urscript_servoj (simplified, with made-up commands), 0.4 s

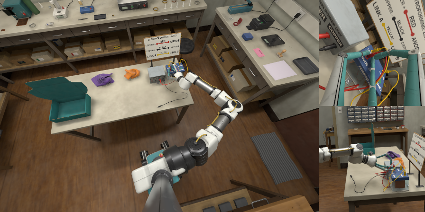R joints 59 71 -62 96 -150 28 -66, 762 -418 944, 93 0 -37, 18 -87 46, 14, tips 0 -14 199, 12 7 167, -9 10 201. Torso joints 319. Base. Camera 84 -33 1821, 37 -15 -92, -38 -93 0
servoj([1.0325, 1.2449, -1.0834, 1.6784, -2.6237, 0.4961, -1.1461])
rq_move(234)
set_thumb([0.000, -0.014, 0.199])
set_index([0.012, 0.007, 0.167])
set_middle([-0.009, 0.010, 0.201])
set_torso([0.319])
set_base([0.000, 0.000, 0.0000])

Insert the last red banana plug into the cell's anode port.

servoj([1.0695, 1.2587, -1.0896, 1.6830, -2.5608, 0.5082, -1.1955])
rq_move(233)
set_middle([-0.011, 0.008, 0.200])
